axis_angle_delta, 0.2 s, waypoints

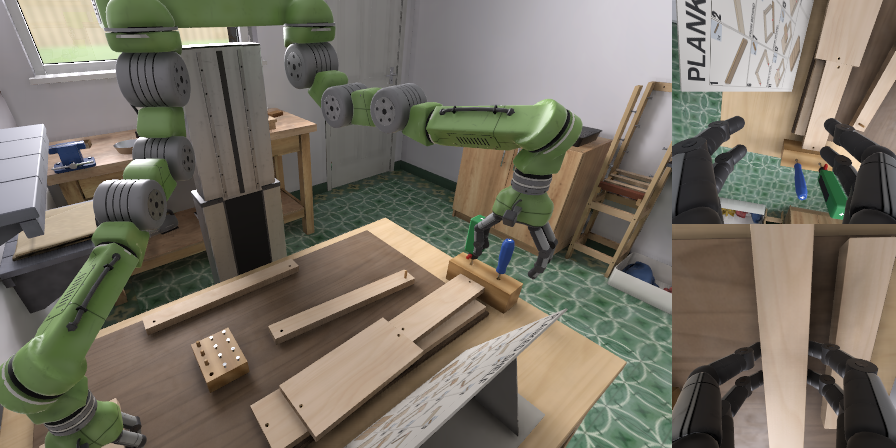R 506 -489 55, 0 2 -100, 1 -100 -2, 40, tips 19 -27 145, 18 29 146, -18 29 146, -18 -27 146. L 707 253 289, 0 0 -100, -98 -21 0, 89, tips 18 52 147, 18 -52 147, -18 -52 147, -18 52 147. Base. Camera 963 -342 700, -70 49 -52, 58 82 -1

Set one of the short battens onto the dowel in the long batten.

right position: 2.3 13.1 6.8; rotation: 0.79 -0.13 0.60 29.6; gripper: 2.6; thumb: 0.0 4.2 -2.3; index: 0.0 -5.8 -3.9; middle: 0.0 -5.7 -3.8; ring: 0.0 5.6 -3.7
left position: 0.0 0.0 0.0; rotation: -0.21 -0.31 -0.93 0.7; gripper: 8.9; thumb: 0.0 0.0 0.0; index: 0.0 0.0 0.0; middle: 0.0 0.0 0.0; ring: 0.0 0.0 0.0
base: 0.0 0.0 0.0
